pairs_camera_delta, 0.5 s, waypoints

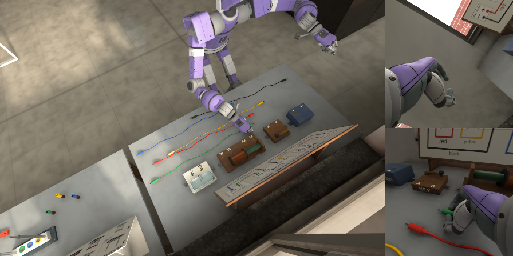R 349 -9 1271, 55 15 82, 48 75 -45, 6, tips 18 31 106, 18 61 108, 6 43 75, -10 40 66. L 756 -408 1141, 67 55 50, -20 -52 83, 14, tips 17 -27 107, 18 -67 108, 6 -44 74, -10 -40 66. Base. Camera 1158, -12 -45 -88

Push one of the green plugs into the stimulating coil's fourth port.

R: position x=+0 y=+0 z=+1 rotation rx=+0.0 ry=-0.1 rz=-0.1 grip=-6 thumb thumb_x=+0 thumb_y=+5 thumb_z=-2 index index_x=+1 index_y=-8 index_z=-3 middle middle_x=+0 middle_y=+0 middle_z=-2 ring ring_x=+0 ring_y=+0 ring_z=-2 | L: position x=+0 y=+0 z=+1 thumb thumb_x=+0 thumb_y=+0 thumb_z=+0 index index_x=+0 index_y=+0 index_z=+0 middle middle_x=+0 middle_y=+0 middle_z=+0 ring ring_x=+0 ring_y=+0 ring_z=-1 | base forward=+0 left=+0 turn_left=+0.0
